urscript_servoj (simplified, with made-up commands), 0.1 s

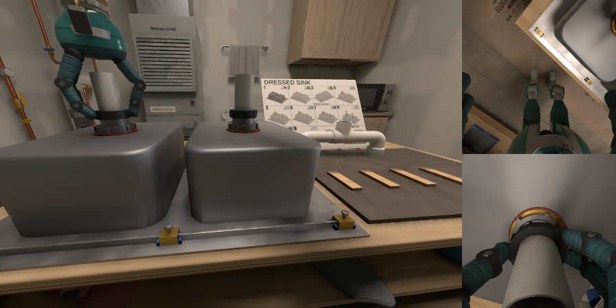R joints 121 48 -102 76 -62 80 150, 552 -130 172, -1 1 -100, 24 97 1, 48, tips 0 -35 146, 12 29 146, -12 31 147. L joints 122 46 -66 77 -68 111 -25, 468 71 350, 0 0 -100, 0 -100 0, 126, tips 0 75 145, 12 -74 147, -12 -74 147. Torso joints 466. Base. Head -46 20. Camera 172 -67 195, 65 -67 -34, -72 -70 0
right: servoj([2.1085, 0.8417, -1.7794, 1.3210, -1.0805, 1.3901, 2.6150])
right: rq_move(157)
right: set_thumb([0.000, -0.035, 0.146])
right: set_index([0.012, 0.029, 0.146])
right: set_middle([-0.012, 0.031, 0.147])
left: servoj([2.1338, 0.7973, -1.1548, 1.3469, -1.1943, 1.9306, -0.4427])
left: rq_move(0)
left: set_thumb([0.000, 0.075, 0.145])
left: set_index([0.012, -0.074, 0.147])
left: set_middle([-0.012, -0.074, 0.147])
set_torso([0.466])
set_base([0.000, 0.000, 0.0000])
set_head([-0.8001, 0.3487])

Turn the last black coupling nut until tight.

right: servoj([2.1200, 0.8384, -1.8030, 1.3222, -1.0678, 1.3739, 2.7996])
right: rq_move(150)
right: set_thumb([0.000, -0.038, 0.145])
right: set_index([0.012, 0.032, 0.146])
right: set_middle([-0.012, 0.033, 0.147])
left: servoj([2.1335, 0.7963, -1.1553, 1.3452, -1.1949, 1.9304, -0.4436])
